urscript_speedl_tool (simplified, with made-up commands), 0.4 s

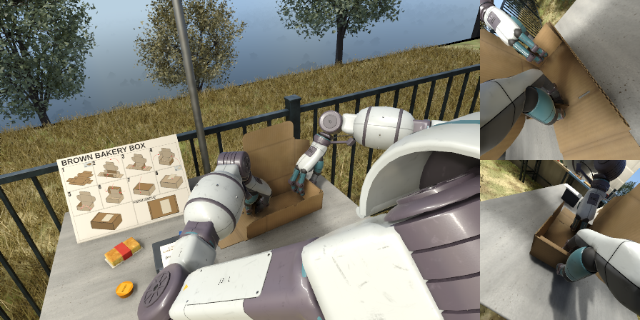R 199 682 952, 3 100 1, -90 3 -43, 17, tips 23 65 147, 30 100 155, 6 104 154. L -27 701 864, -31 94 14, -83 -20 -51, 13, tips 21 -50 153, 31 -65 146, 2 -101 149. Base. Camera 722, -5 49 87, 99 10 0

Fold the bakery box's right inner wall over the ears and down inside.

right: speedl(in_tool([0.000, 0.013, 0.008, 0.01, 0.00, 0.01]), a=5)
right: rq_move(250)
right: set_thumb([0.001, 0.010, -0.002])
right: set_index([0.001, -0.008, 0.001])
right: set_middle([0.000, -0.005, -0.001])
left: speedl(in_tool([0.000, 0.000, 0.000, 0.00, 0.00, 0.00]), a=5)
left: rq_move(255)
left: set_thumb([0.000, 0.000, 0.000])
left: set_index([0.000, 0.000, 0.000])
left: set_middle([0.000, 0.000, 0.000])
set_base([0.000, -0.001, -0.002])
